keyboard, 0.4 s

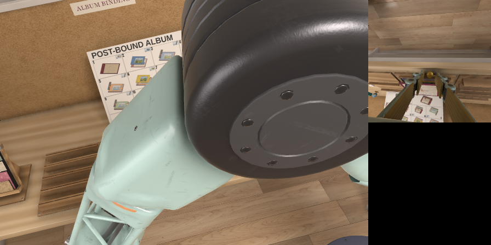R -227 754 373, -3 72 69, -100 -1 -3, 39. Base. Camera 778, -8 76 65, 99 11 0

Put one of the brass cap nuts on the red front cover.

> x37
